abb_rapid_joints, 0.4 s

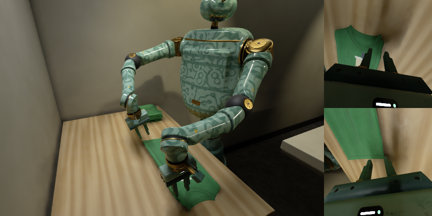R joints 83 18 -113 72 -97 80 -47, 447 -96 68, -29 9 -95, 91 -27 -31, 33. L joints 58 15 -37 43 77 -119 -54, 561 271 69, -16 5 -99, 95 -28 -16, 33. Torso joints 394. Base. Camera 898 546 560, -61 -68 -40, -74 67 0
T_ROB_R: MoveAbsJ [83.4,18.0,-113.0,72.4,-96.8,79.9,-46.8], vmax, fine, tool0;
T_ROB_R: g_MoveTo 33.3;
T_ROB_L: MoveAbsJ [58.3,14.8,-37.5,42.7,77.5,-119.2,-53.9], vmax, fine, tool0;
T_ROB_L: g_MoveTo 32.9;
Set_torso [393.9];
Set_base [0.0,0.0,0.0];

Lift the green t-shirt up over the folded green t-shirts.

T_ROB_R: MoveAbsJ [92.3,22.8,-114.6,94.5,-107.9,76.2,-25.0], vmax, fine, tool0;
T_ROB_L: MoveAbsJ [50.6,24.1,-33.1,70.3,89.8,-133.4,-37.4], vmax, fine, tool0;
